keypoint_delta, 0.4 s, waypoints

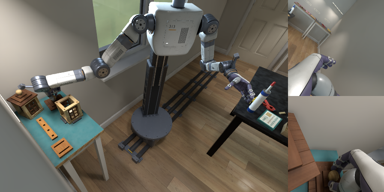R -523 753 714, 0 100 0, -19 0 98, 22, tips 14 27 124, 24 65 125, 6 65 125, -10 42 56, -22 41 51. L 518 496 569, -55 13 -83, -83 1 55, 96, tips 15 12 123, 21 -106 124, 4 -106 125, -13 -107 122, -28 -104 102. Base. Camera 815, 6 70 71, 100 -8 0

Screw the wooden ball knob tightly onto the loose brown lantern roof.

R499499501527500504474501494t500496500i500504500m500504500r500499502l500499501 L500500500 B500500500
